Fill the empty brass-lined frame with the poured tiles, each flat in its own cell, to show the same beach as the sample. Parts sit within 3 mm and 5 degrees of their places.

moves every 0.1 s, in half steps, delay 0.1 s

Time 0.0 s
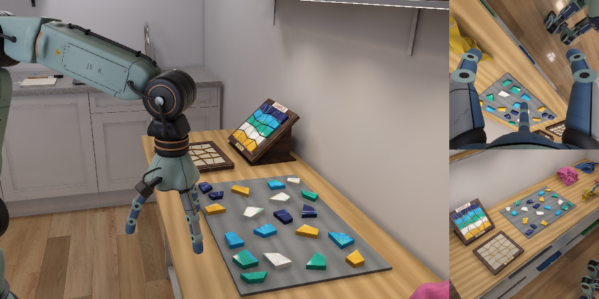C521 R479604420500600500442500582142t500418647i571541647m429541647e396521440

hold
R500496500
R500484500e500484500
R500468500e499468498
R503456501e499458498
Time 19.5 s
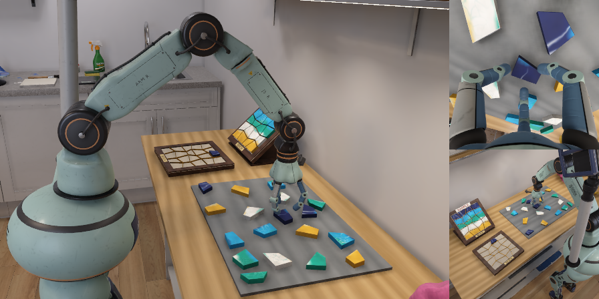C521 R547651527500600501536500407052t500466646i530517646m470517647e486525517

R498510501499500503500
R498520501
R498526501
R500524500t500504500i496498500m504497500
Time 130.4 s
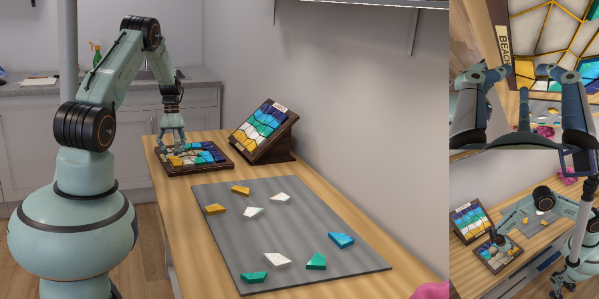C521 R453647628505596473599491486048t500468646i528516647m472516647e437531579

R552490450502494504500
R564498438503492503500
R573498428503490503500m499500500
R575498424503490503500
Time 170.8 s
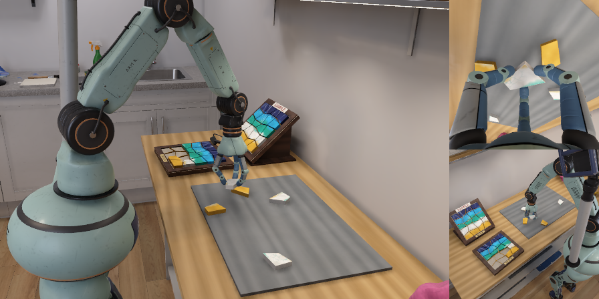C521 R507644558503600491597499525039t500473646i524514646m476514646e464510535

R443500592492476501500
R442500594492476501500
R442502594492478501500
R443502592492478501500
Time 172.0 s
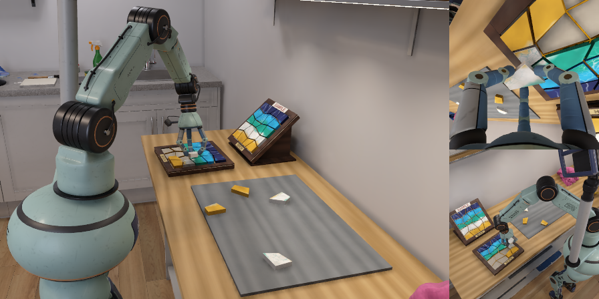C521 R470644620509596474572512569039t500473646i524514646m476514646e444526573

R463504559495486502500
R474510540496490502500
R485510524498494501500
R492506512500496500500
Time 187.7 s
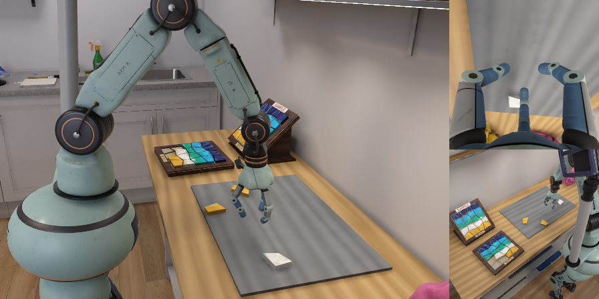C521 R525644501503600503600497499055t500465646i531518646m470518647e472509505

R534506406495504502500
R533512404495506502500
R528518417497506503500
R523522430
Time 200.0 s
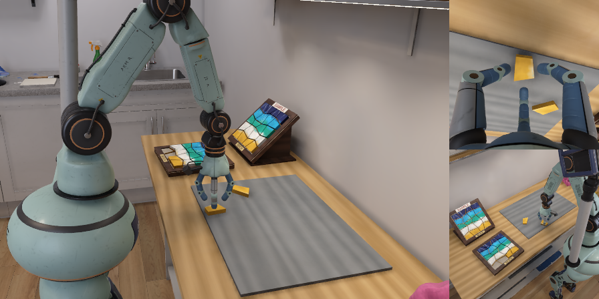C521 R495650535500600500500500600051t500466646i530516646m471516646e465506523

R502524499
R500524500t500505500i496498500m504498500
R500518500
R500510500i496498500
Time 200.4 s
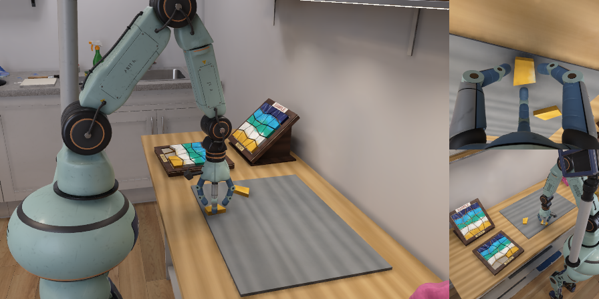C521 R495655535499600499501501600050t500467646i529516646m472516646e469510525

R500504500t500504500i496498500m503498500
Rt500504500i496498500m503498500
Rt500501500i499500500m500500501
Rt500503499i496498499m504498499
Rt500505498i493496497m508496497
R500498500
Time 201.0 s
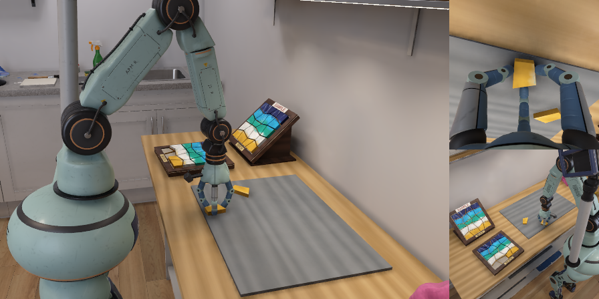C521 R495656535499600499501501600041t500472647i525515647m475514647e470511525

R500486500t500506498i492495497m508496497
R499472503
R494466511502504499500t500506498
R487464525503510501500
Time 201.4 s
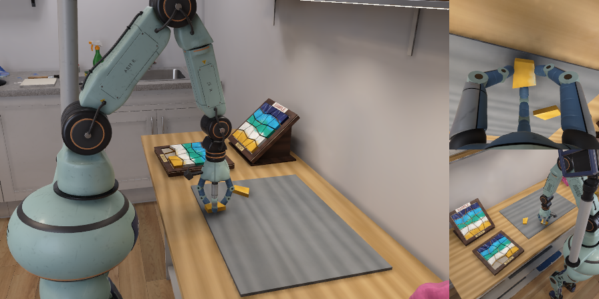C521 R495653536499600499501501600039t500473646i524514646m476514646e467509524

R479466547503518503500
R471470566503526503500
R463478583503532503500
R458484591506536504500
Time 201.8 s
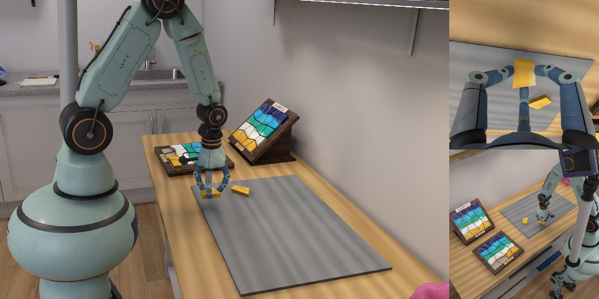C521 R491646545499600501514499599039t500473646i524514646m476514646e459504526

R457492594507538506500
R458496596507538506500
R458500596507538506500
R456502597508538507500
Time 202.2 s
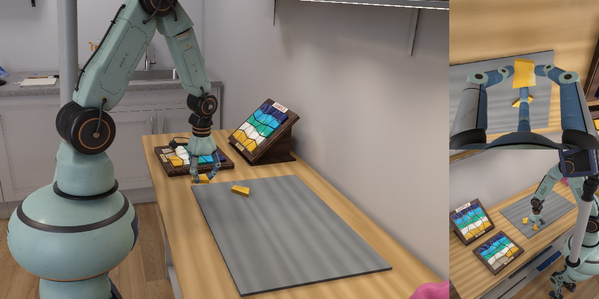C521 R482644566497600505541496591039t500473646i524514646m476514646e454504534

R458500596508538507500
R458500596507538506500
R457502594508536507500
R458500596506536508500
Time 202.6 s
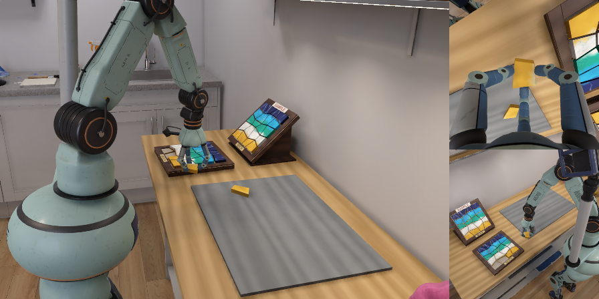C521 R472644587496599511566495575039t500473646i524514646m476514646e450506544

R458500596506538508500
R457500599506538508500
R458502596507536510500
R458502596507536510500
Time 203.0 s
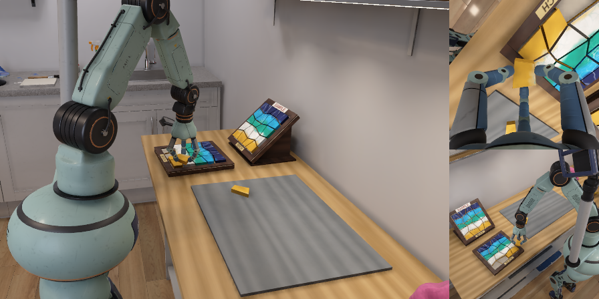C521 R463644608494599515584497553039t500473646i524514646m476514646e446510553

R456500597505538511500i493494498m507495498
R456500597505538511500
R458500596505536511500
R459500593505536511500
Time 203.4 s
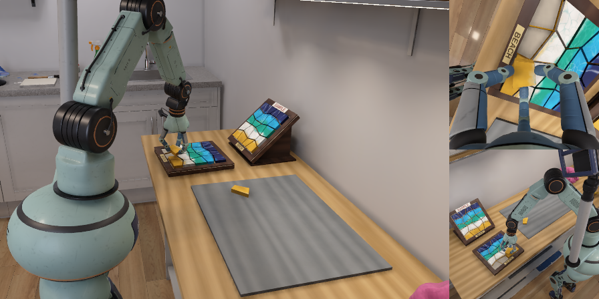C521 R454644630492598521596502528039t500473646i524514646m476514646e442516563

R464502585504532509500
R470502569503526507500
R477506552503520507500
R485512535504512505500
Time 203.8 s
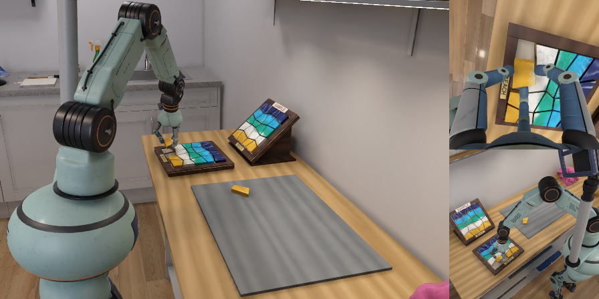C521 R446644648491597524600509504039t500473646i524514647m476513646e438523572

R493510519503508503500
R497504508
hold
hold
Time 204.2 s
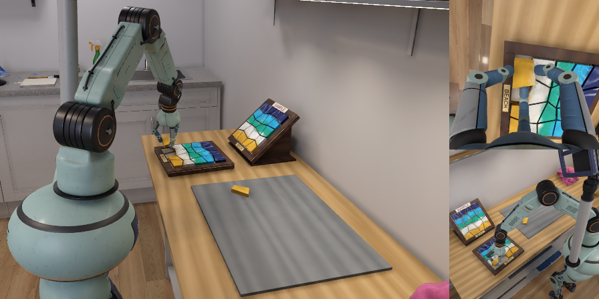C521 R444646653490596527599511497039t500473646i524514647m476513646e437525574

hold
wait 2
R502508499
R503516497
R501522497
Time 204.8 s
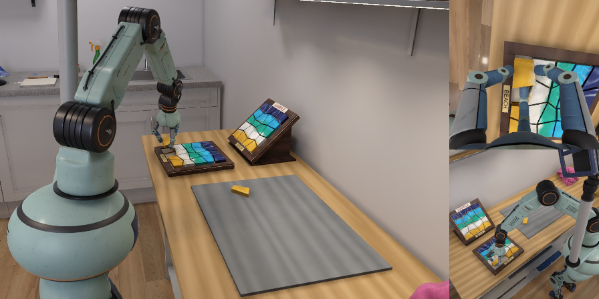C521 R444646653490596527599511497039t500473646i524514647m476513646e437526575

R500524500
R501520502
R500514500t500505499i494496498m505497498
Rt500502499i498499499m502499499
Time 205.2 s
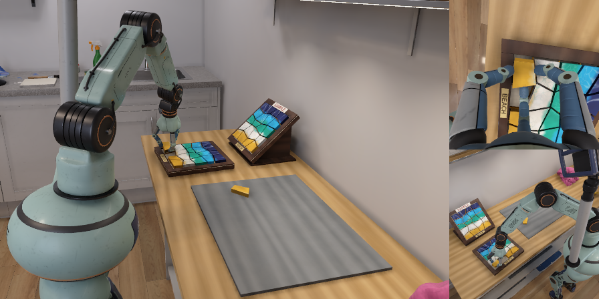C521 R444651653490596527599511498039t500473646i524514647m476513646e438528576

Rt500499500i501501500m499501500
R500500500t500497500i503501500m497502500
Rt500496500i504502500m496502500
hold
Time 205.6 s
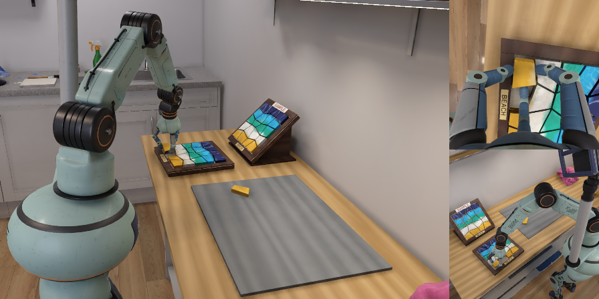C521 R444652653490596527599511498043t500471647i526515647m475514646e438529577

Rt500498500m498501500
Rt500499500m499501500
Rt500499500
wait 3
R500486500
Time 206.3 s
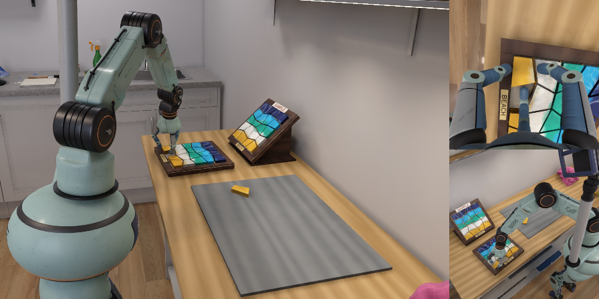C521 R444652653490596527599511498050t500467647i529516647m471516646e438529577

R502470499
R508464490497498499500
R519466478497496499500t500499500i500501500m499501500
R534480463497494497500
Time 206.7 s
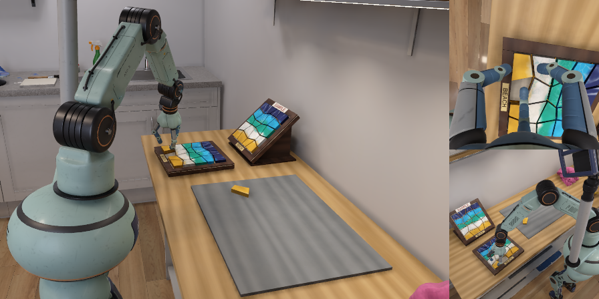C521 R445646651490596526599511498050t500467647i529516647m471516646e438526574

R547490448496490495500
R556498435496488495500
R564500429493488494500
R569500425493486494500
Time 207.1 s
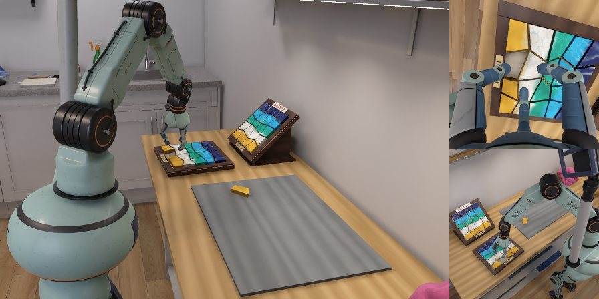C521 R456644639491597523600508506052t500466647i529517647m471517646e442520568

R568500423493486494500
R566500424493486494500
R566500424492486493500
R567500426492486493500
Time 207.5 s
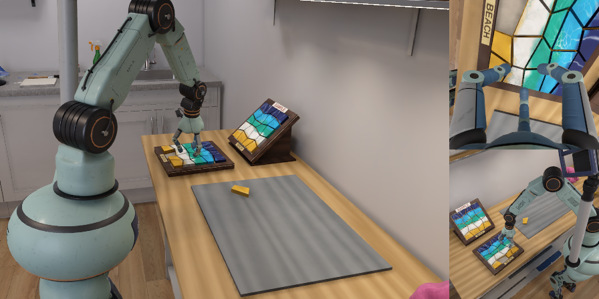C521 R471644622493598518599504516052t500466647i529517647m470517646e449517560

R569500425491486495500
R567500426491488495500
R568500423491486495500
R568502423491486495500
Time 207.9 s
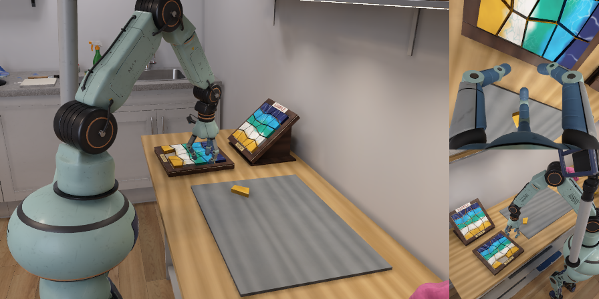C521 R486644605495599512596502526052t500466647i529517647m470517646e455515553

R567502426493486494500
R565500426493486494500
R567500426491486495500
R569506425491488495500
